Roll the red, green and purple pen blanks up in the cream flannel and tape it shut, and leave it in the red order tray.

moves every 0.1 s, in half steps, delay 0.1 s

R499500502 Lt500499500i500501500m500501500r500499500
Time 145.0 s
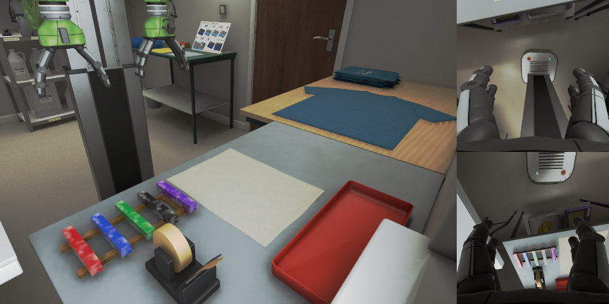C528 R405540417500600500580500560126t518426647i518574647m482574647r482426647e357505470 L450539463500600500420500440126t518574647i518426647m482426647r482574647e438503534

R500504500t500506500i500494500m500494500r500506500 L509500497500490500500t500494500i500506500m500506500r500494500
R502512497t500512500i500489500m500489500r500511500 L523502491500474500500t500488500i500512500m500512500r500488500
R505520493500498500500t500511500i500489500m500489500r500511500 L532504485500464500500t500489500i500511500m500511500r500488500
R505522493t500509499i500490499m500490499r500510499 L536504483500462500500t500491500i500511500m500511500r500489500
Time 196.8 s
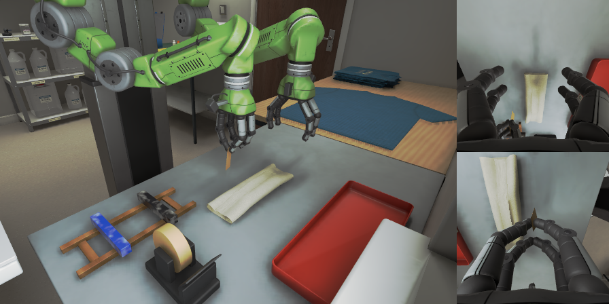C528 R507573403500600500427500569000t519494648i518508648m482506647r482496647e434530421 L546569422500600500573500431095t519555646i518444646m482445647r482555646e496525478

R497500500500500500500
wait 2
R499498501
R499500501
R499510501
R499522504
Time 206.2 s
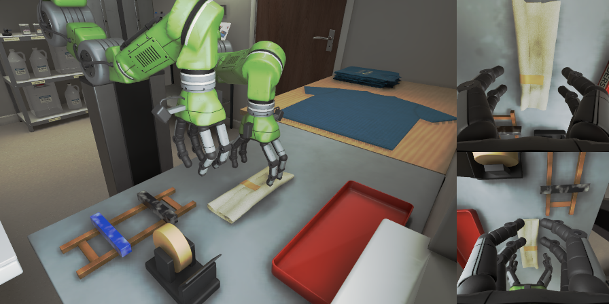C528 R489563363500600501428500569025t519479647i518520647m482520647r482480647e431523409 L520584391500600500572500431095t519555646i518444646m482445647r482555646e491529462

L499516496500498500500
L500532492
L500536494499498499500
L499530499
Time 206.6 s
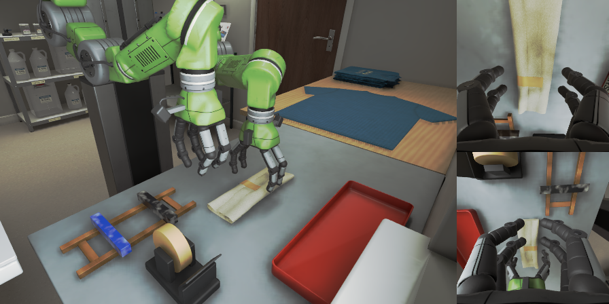C528 R489563363500600501428500569025t519479647i518520647m482520647r482480647e431523409 L520590389500600500573500432095t519555646i518444646m482445647r482555646e491530461

L499524501
L500522503499500501500
L500520503
L499516501
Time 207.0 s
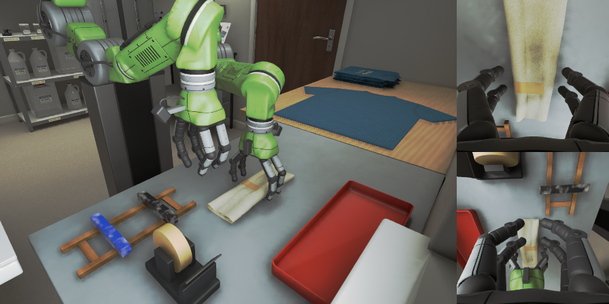C528 R489563364500600501428500569025t519479647i518520647m482520647r482480647e431523410 L520595389500600500573500432095t519555646i518444646m482445647r482555646e491531461

L499510501
hold
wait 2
Lt500492500i500506500m500506500r500494500
Lt500487500i500512500m500511500r500488500
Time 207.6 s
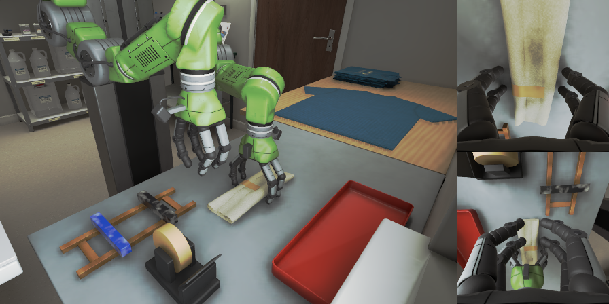C528 R489563364500600501428500569025t519479647i518520647m482520647r482480647e431523409 L520596389500600500573500432092t519553646i518446646m482446647r482554646e491532461

Lt500488500i500513500m500512500r500488500
Li500513500m500512500r500488500
Li500512500m500512500r500488500
Lt500497500i500512500m500512500r500488500
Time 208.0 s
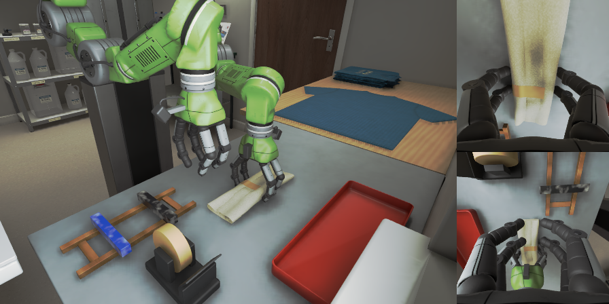C528 R489563363500600501428500569025t519479647i518520647m482520647r482480647e431523409 L520596389500600500573500432065t519542646i518461646m482460647r482540647e491532461

Lt500495500i500511500m500512500r500488500
Lt500489500i500505500m500502500r500499500
Lt500488500i500500499m500499500
Lt500496500i500507499m500507499r500493499
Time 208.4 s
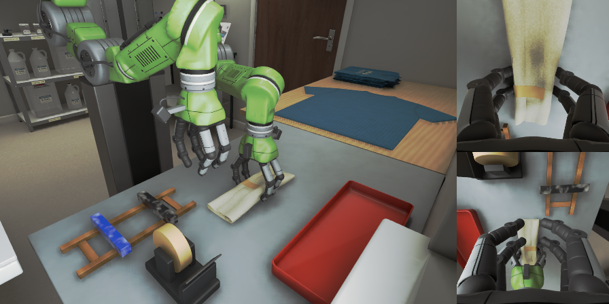C528 R489563364500600501428500569025t519479647i518520647m482520647r482480647e431523409 L520596389500600500573500432061t519538647i518461647m482460647r482540647e491532461

Lt500489498i500522496m500521496r500480496
Lt500481495i500534491m500534491r500470492
L500490503t500478495i500535490m500535490r500467491
L500478503t500478495i500535490m500535490r500467491
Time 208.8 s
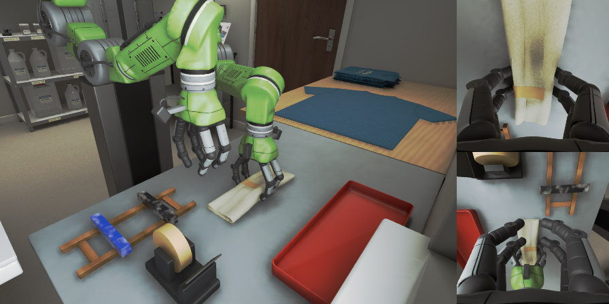C528 R489563364500600501428500569025t519479647i518520647m482520647r482480647e431523409 L520595389500600500573500432060t519539647i518462646m482462647r482539646e491531461

R500494500499500499500 L501464501
R500484500497500497500 L507440496496500496500
R499472501496500496500e494484506 L510422493493500493500e499494501
R499464501493500493500 L514416491493500490500
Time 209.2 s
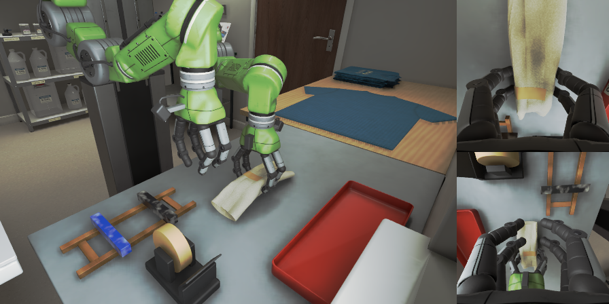C528 R489560363502600499428502569025t519479647i518520647m482520647r482480647e430522410 L521584388501600498573498432060t518538647i518463646m482462646r482538646e492530461

R499460501493500493500 L522416483491500489500
R500454500491500492500 L535424475491500489500
R501452499491500492500e499496501 L548432465490500487500e518462476
R501452499491500492500 L556442459488500486500
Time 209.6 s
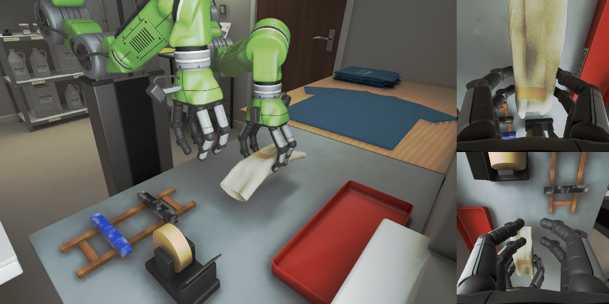C528 R489551363508599493428511569025t519479647i518520647m482520647r482480647e429520411 L528568383508599493573489432060t518538647i518463646m482463646r482538646e494524457

R501456499491500492500 L560450458487500487500
R500460500493500493500 L560458458488500489500
R499462501494500494500 L563458455487498487500
R499466501494500494500e490470507 L563460455488498486500e514490483
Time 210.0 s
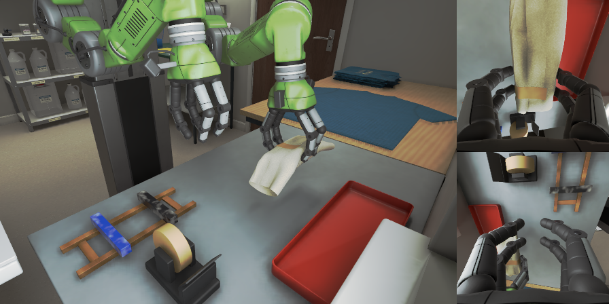C528 R490543362513598488429518568025t519479647i518520647m482520647r482480647e428518412 L540560374514598487572481433060t518538647i518463646m482463646r482538646e500517449

R499470501494500494500e490474507 L560460455488500486500
R499474501496500496500e499490501 L557460458488500489500
R499482501497500497500e504502496 L552464464490500490500e524460476
R500490500e504502496 L543470470491500492500
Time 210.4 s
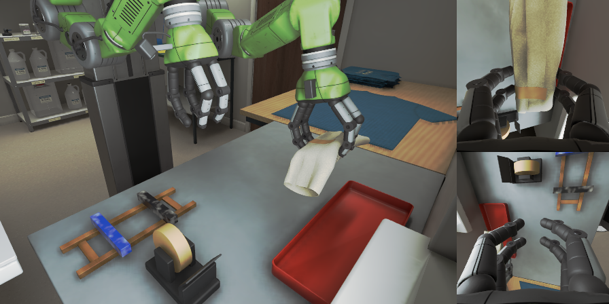C528 R490537361517597484430523567025t519479647i518520647m482520647r482480647e427515413 L555552363522596480570471435060t518538647i518463646m482463646r482538646e506510442

Re503500497 L534474477491500492500
L525482483493500493500
L517484488493500493500
L507490496
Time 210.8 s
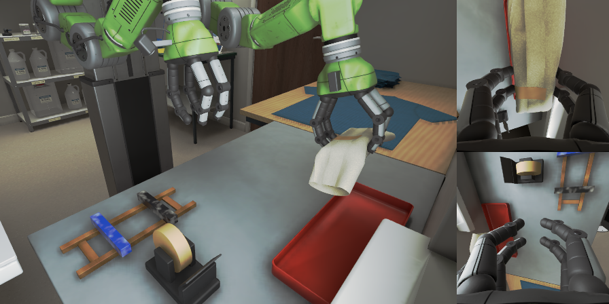C528 R490537361517597484430523567025t519479647i518520647m482520647r482480647e427515413 L561548359525594477569466436060t518539647i518462646m482462646r482539646e509506439

hold
hold
hold
hold
L500498503496500496500
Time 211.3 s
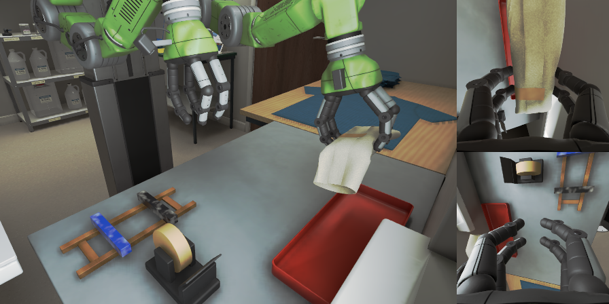C528 R490537361517597484430523567025t519479647i518520647m482520647r482480647e427515413 L561548358525594477569466436060t518539647i518462646m482462646r482539647e509506440

R499498504
hold
hold
hold
hold
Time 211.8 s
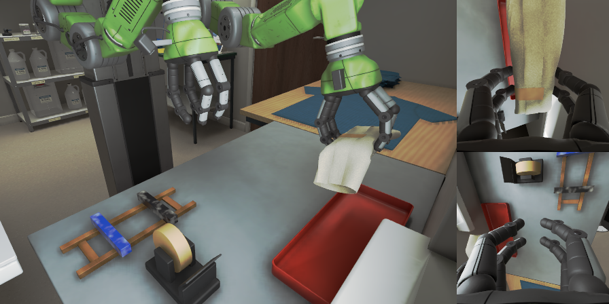C528 R490537361517597484430523567025t519479647i518520647m482520647r482480647e427515413 L561548358526594476569465437060t518539647i518462646m482462646r482539647e509506440

R500504503 L499502501
R500518503e503518500 L497514503e501510496
R499532501e501532501 L497530503e500520497
R499530501e501530501 L499530501e501526496
R499524501e503526500 L499524501e501528496
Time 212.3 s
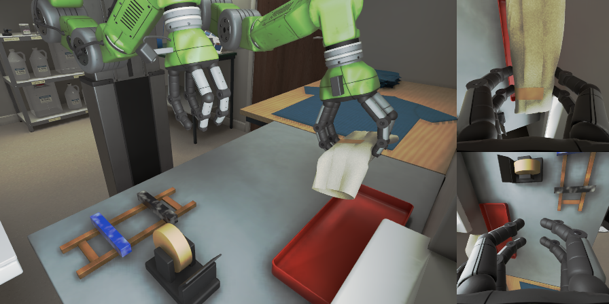C528 R490542361517597484430523567025t519479647i518520647m482520647r482480647e427520413 L561553358526594476569465437060t518539647i518462646m482462646r482539647e508510440

R499522504e503524500 L500518503e501528496
R499522504e503526500 L499520504e501528496
R497522503e503526500 L499520504e501526496
R499524501e503526500 L499522504e501526496
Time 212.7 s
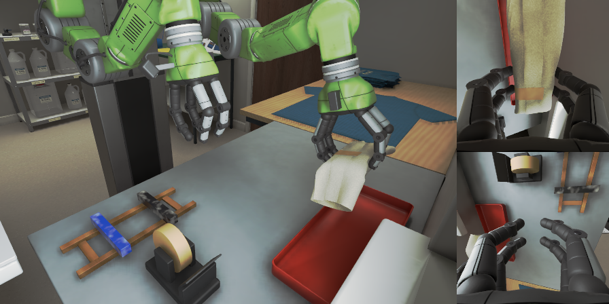C528 R490547362517597484430523567025t519479647i518520647m482520647r482480647e427525413 L561558358526594476569465437060t518539647i518462646m482462646r482539647e509515440

R499522501e503524500 L497522503e501526496
R500522503e503524500 L499522501e501526496
R500520503e503524500 L499520501e501526496
R497524503e503526500 L499520504e501526496
